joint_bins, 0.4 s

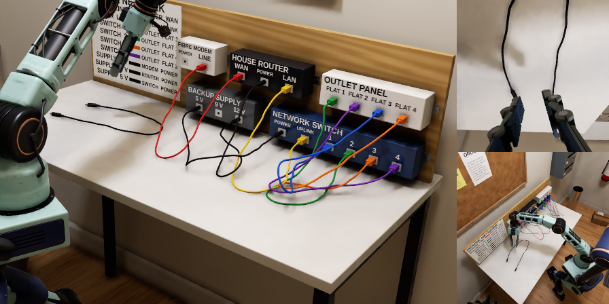R joints -30 47 13 51 16 86 -101, 460 451 954, -32 29 -90, -67 -75 0, 32. Torso joints 229. Base. Camera -270 -1187 1492, 52 75 -41, 83 -55 4

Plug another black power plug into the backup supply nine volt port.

128 127 128 129 128 128 128 59 128 111 175 128
